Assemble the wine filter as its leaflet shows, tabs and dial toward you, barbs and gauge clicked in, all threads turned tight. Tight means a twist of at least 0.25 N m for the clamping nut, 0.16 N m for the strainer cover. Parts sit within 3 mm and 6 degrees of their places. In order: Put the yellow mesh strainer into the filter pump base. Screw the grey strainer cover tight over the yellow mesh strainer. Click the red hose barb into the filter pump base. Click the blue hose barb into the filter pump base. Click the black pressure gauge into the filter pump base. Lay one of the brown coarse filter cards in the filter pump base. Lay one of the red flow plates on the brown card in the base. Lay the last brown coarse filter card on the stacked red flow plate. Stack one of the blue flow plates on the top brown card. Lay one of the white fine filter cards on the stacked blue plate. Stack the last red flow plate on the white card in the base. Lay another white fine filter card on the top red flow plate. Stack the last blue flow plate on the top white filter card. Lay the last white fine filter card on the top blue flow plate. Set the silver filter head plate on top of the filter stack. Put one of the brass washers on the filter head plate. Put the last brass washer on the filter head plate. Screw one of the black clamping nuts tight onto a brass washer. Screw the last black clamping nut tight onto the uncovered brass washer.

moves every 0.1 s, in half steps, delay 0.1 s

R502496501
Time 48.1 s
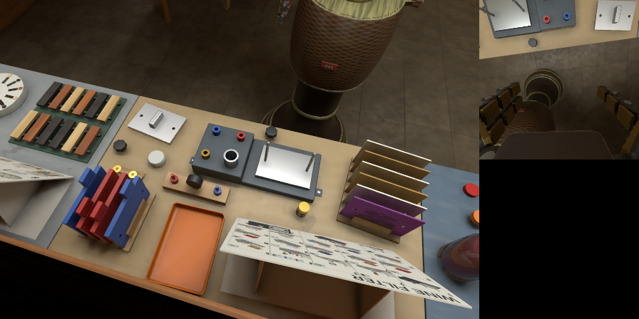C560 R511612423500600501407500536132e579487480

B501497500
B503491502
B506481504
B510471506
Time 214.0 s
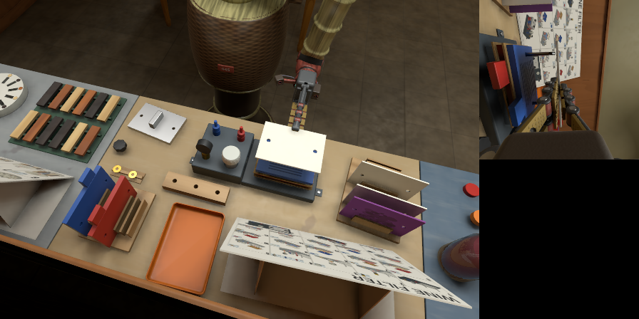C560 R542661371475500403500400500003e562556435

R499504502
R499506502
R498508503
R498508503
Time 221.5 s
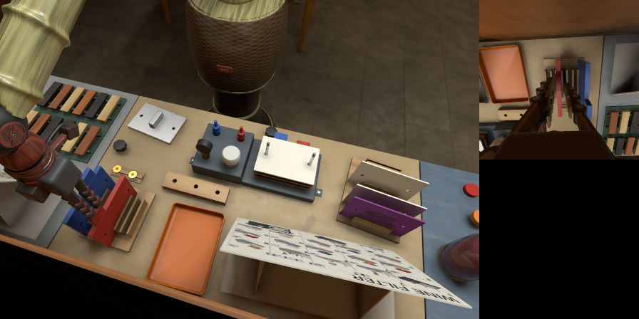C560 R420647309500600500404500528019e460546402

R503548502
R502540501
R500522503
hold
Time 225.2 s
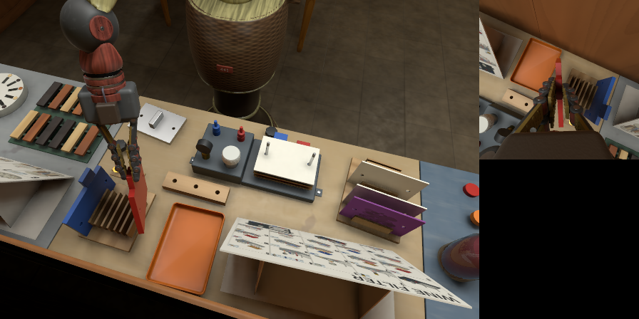C560 R447635325500589455403490480011e475507431

R585504536481486530500
R585506536484486530500
R579506537485488528500
R582506536485486528500
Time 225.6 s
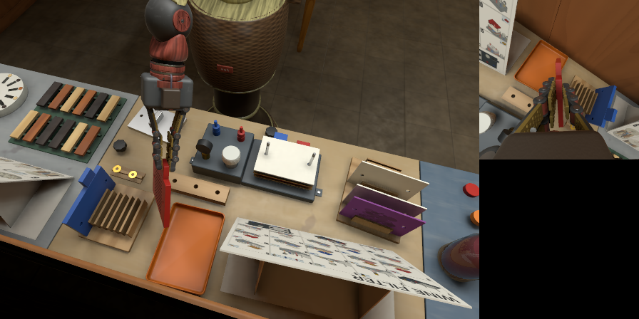C560 R464637331486580442410465474011e487502440

R593510539484486530500
R600512542482484532500
R604510544480484532500
R605510545478484531500
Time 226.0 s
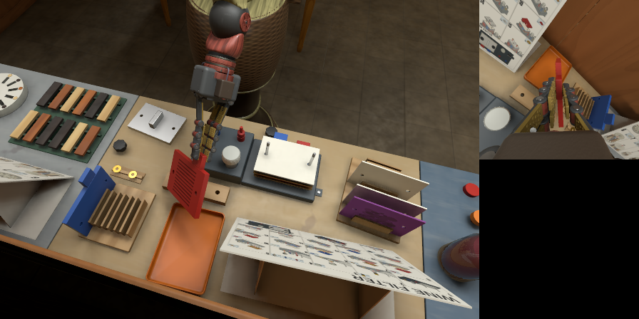C560 R484639339476568431423443471011e499502442

R604510547479482529500
R603512549479482529500
R600512549478482531500
R601514552478482531500
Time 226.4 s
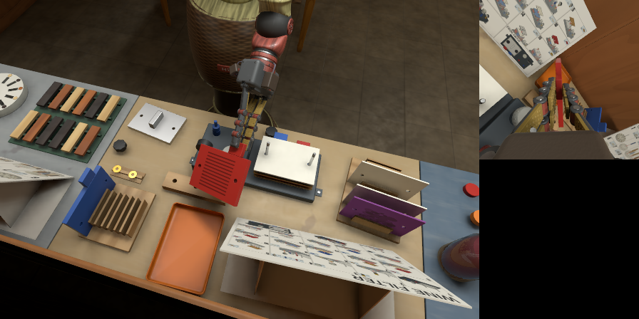C560 R506642348472551419441424473011e513507441

R599514554476482530500
R597514554476482530500
R594514554477484533500
R591514555478486534500
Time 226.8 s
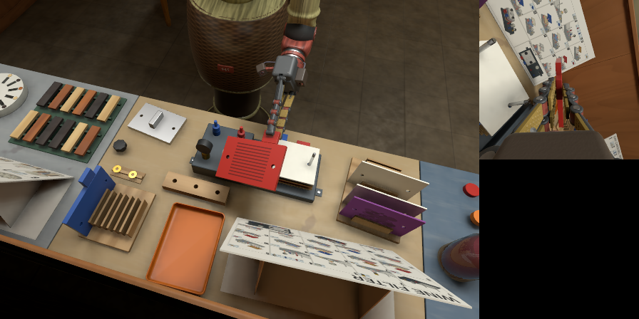C560 R526646359474531409462409480011e533519437

R587514557478490534500
R583514556478492534500
R578514553481494533500
R562520544485496528500
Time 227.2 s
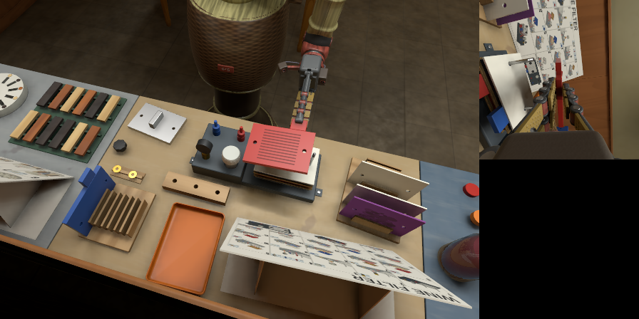C560 R544649369475511404487401493011e555535440

R542526530489498519500
R520532517492498511500
R507532505
R499524502
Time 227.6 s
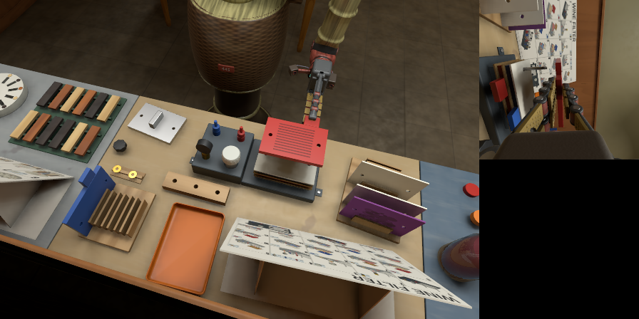C560 R552655375475500403499400500011e569548443

R499510502
hold
hold
hold
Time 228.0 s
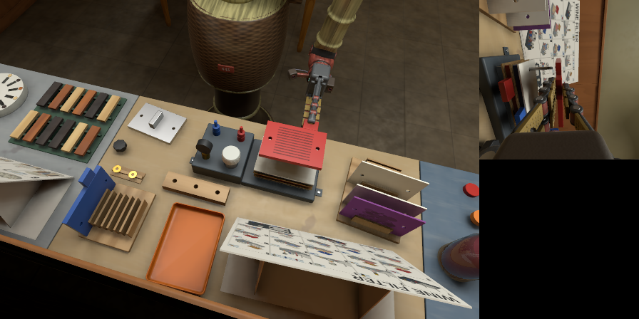C560 R552658375475501403499400499011e570552442

R499496502499500502500
hold
R498496503
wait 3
R496496502
hold
hold
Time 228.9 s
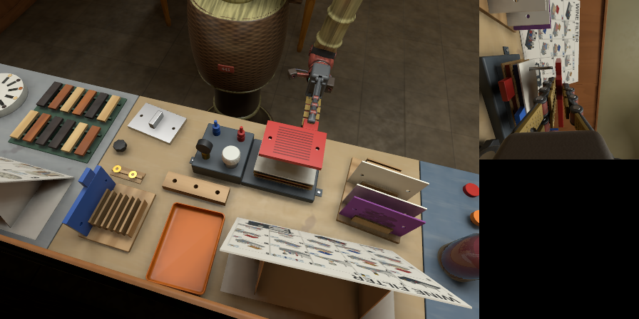C560 R552658375475501403500400499011e570552442

hold
R499496502
R499500502497500500500
R499506502
R498508503
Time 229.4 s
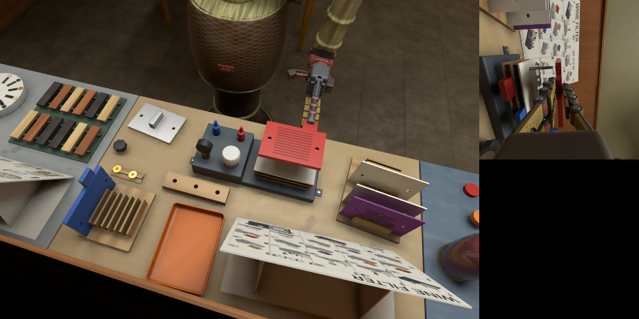C560 R552659375475500403500400500011e570553441

R499504502
R499502502
R498504503
R498506503
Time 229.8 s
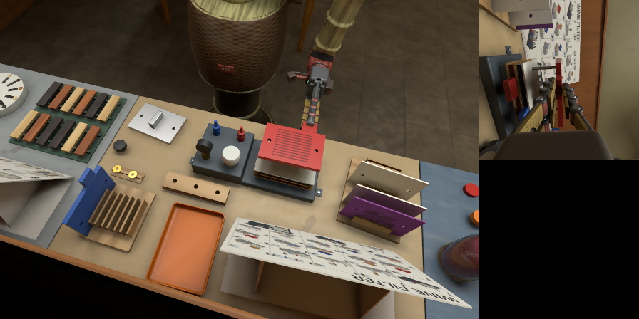C560 R552660374475500403500400500011e570555441

R498508503
R498510503
R500508503
R500508503
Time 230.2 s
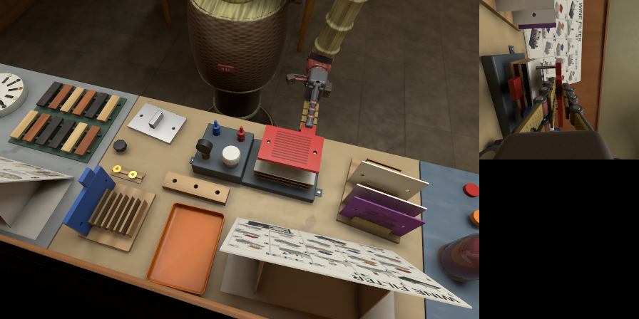C560 R552663375475500403500400500011e571558440

R499508504
R498508503
R499496502500500500500
R500488503
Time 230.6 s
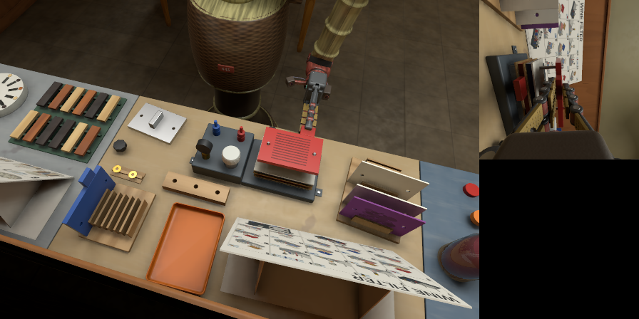C560 R552665375475500403500400500011e572561440

hold
R498496503
hold
hold
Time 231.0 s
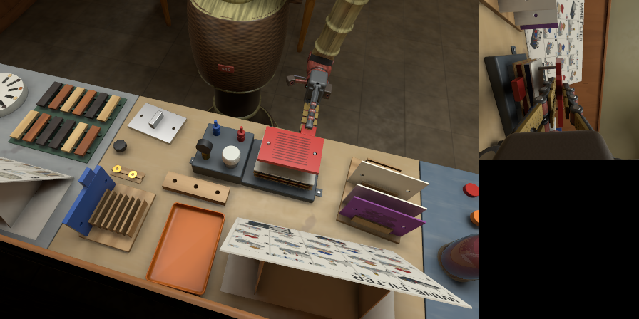C560 R552664374475500403499400500011e572559440

R498490506499500502500
R498488506
R498490506
R498500506
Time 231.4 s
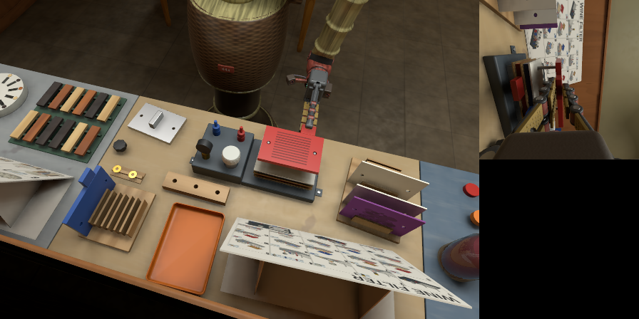C560 R552663375475500403500400500011e571558440

R499506504
R499510504
R499506504
hold
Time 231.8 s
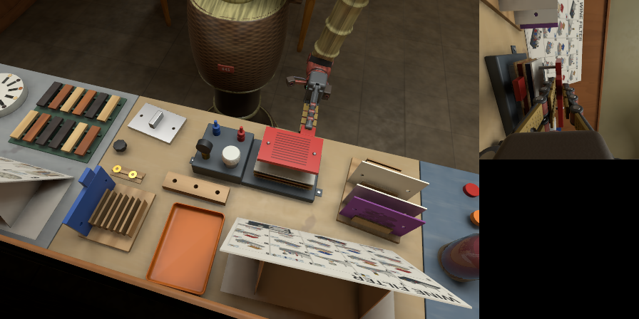C560 R552665375475499403500400501011e572561440

hold
R498516503503500500500
R498534503
R499538502
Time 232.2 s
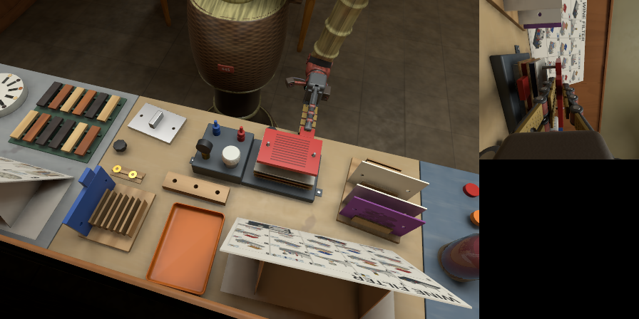C560 R552668375475501403499400499011e572561440

R499532502
R499516502
hold
hold
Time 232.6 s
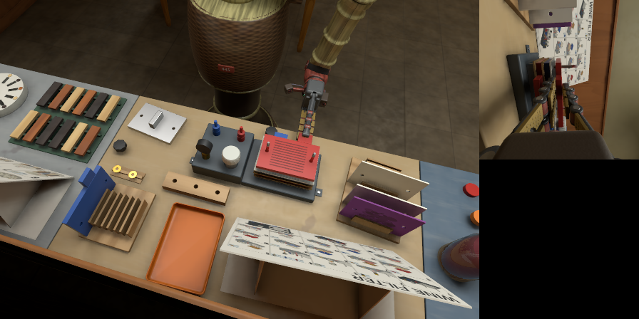C560 R552674374475501403500400499011e574568439

R499496502501500498510
R500496503500500500508
hold
hold
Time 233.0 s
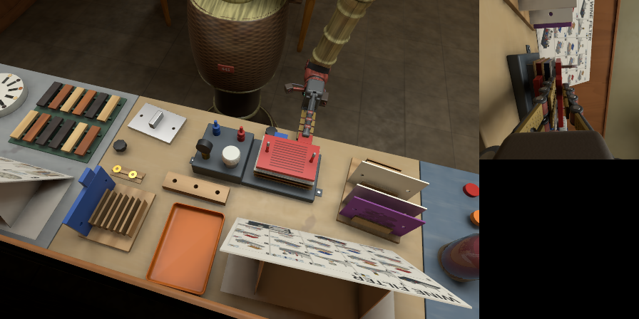C560 R552674375475502403499400498012e573567439

hold
R499496502500500500500
R499496504
R502496521
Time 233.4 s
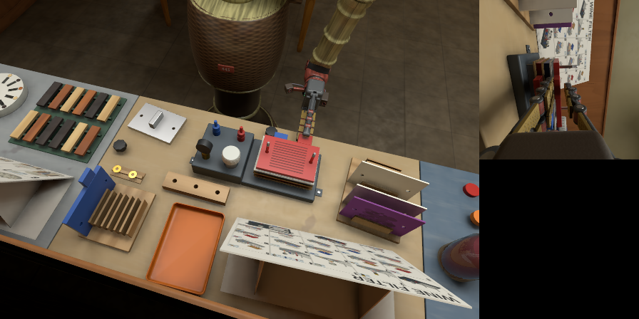C560 R552674375475502403499400498019e574568439

R508496540501500498500
R517490556513498495500
R525484557527498490500
R539472528543496481500
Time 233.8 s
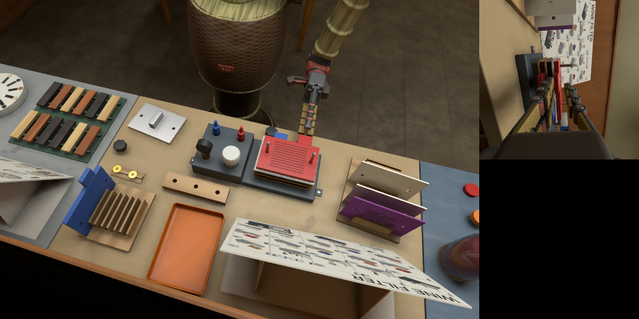C560 R555673382476508403497400492019e577565445

R551462490553492474500
R560454450556488466500
R563452429557484462500
R565450416553482459500
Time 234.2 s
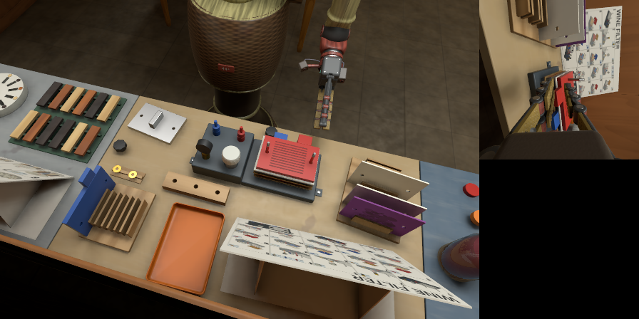C560 R565666379487545411481411458019e566535449

R565448416552482458500
R561452421552482458500
R559454427555482461500
R553460432556486469500
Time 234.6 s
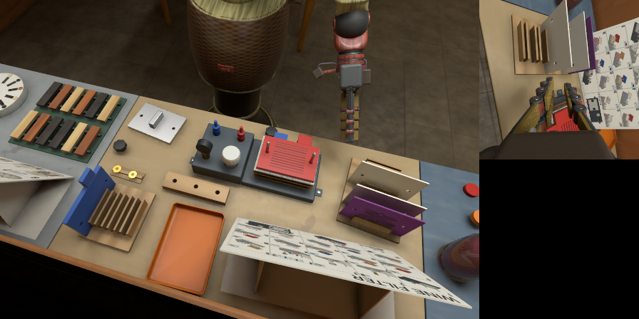C560 R578658362513573433466440427019e543514446

R550462437557488475500
R547470448553492484500
R539476459549494493500e508512427
R534482466547496499500
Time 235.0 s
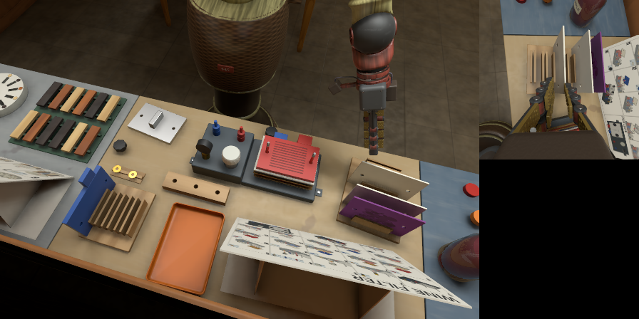C560 R588652351528589465465476409019e535509436

R538478461543500509500
R546478459539502525500
R547482458531506536500
R541492463518508540500
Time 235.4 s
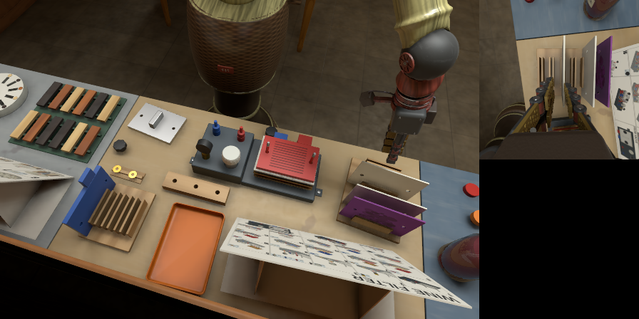C560 R596649342518598494466500406019e540517424

R529506476508506530500
R514522490
R503526500500502503500
R496514502
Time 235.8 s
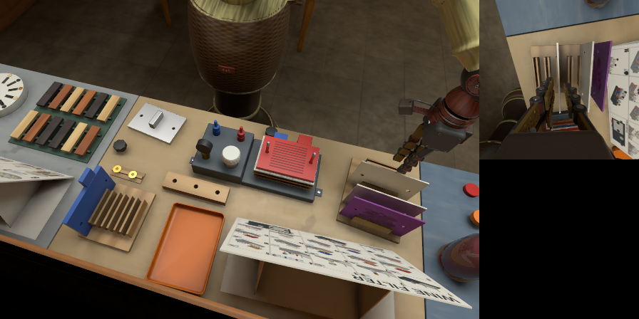C560 R602652337500600500462500407019e551531417

R499502502500500500500
hold
R500498503
hold
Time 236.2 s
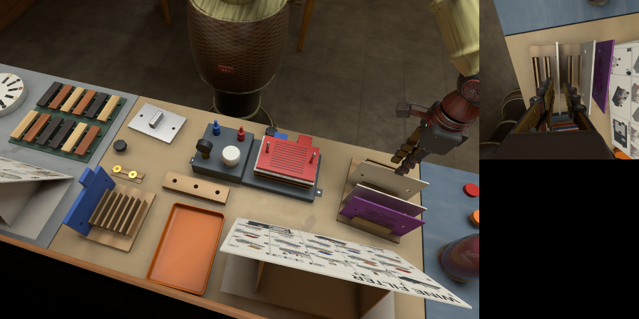C560 R602653337500600500462500407019e552533417

hold
R498514503
R498532503
R498544503
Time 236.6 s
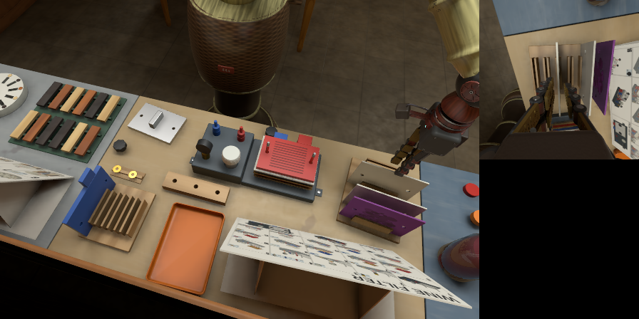C560 R602655337500600500462500407019e552533416

R499536502
R498518503
R498502503
hold
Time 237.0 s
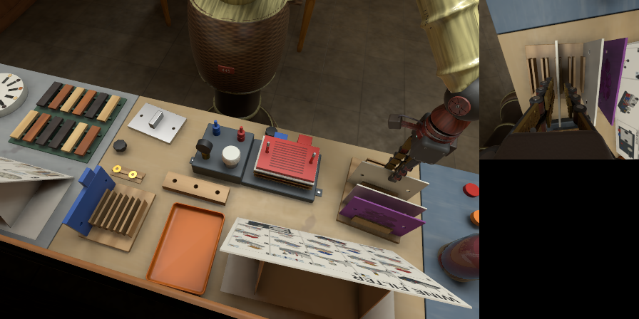C560 R602662337500600500462500407019e553537414

hold
hold
R499496502498500499481
hold
hold
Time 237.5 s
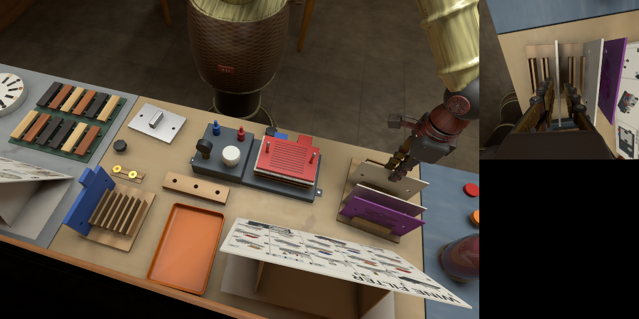C560 R602662337500600500462500407019e553537414

hold
hold
hold
hold
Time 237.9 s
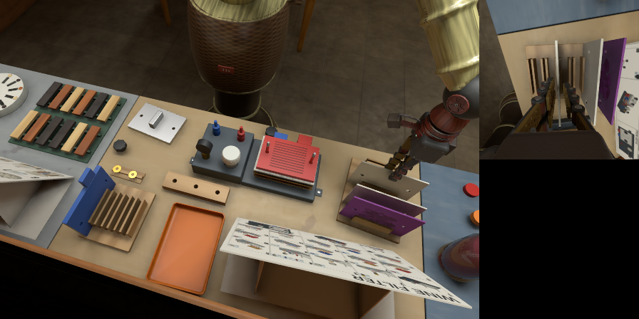C560 R602662337500600500462500407012e553537415

hold
hold
hold
hold
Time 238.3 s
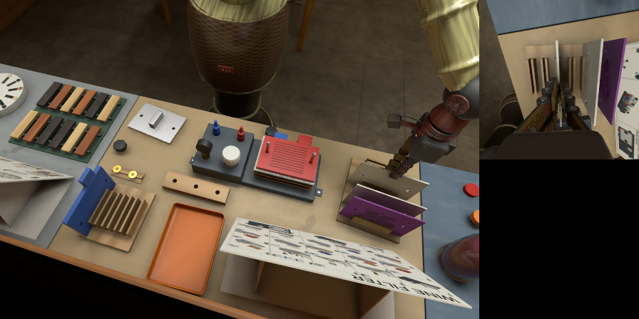C560 R602662337500600500462500407003e553537415

hold
R498492503
R498476503
R499456504
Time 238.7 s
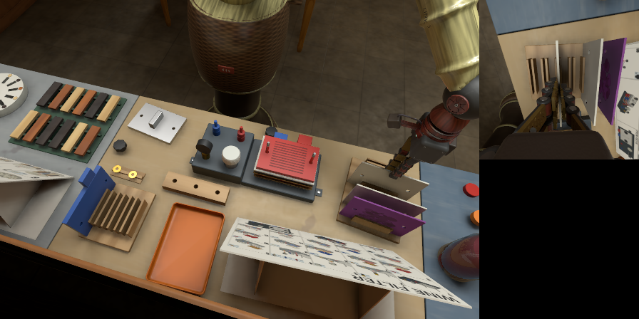C560 R601662337500600500462500407003e553537415

R499438504
R497432505
R488438506501500496500
R476452513498500489500
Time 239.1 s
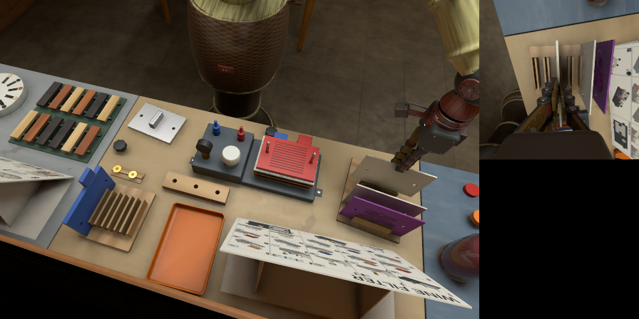C560 R601652337500600499462500407003e551531417

R454460524495500477500
R435458532490500469500
R423454536484500467500
R424456534476498471500
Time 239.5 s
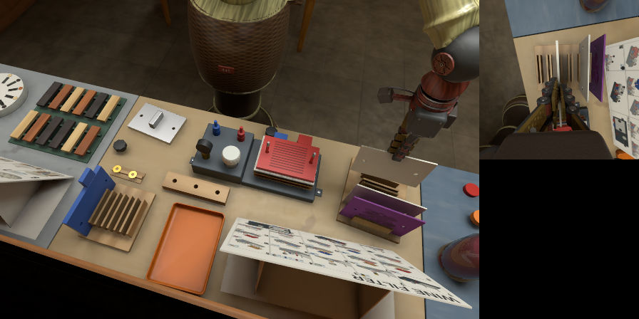C560 R594643341514599496462501407003e540518424

R430462529468500480500
R432468523464502489500
R434470517462502498500
R435474515460502504500
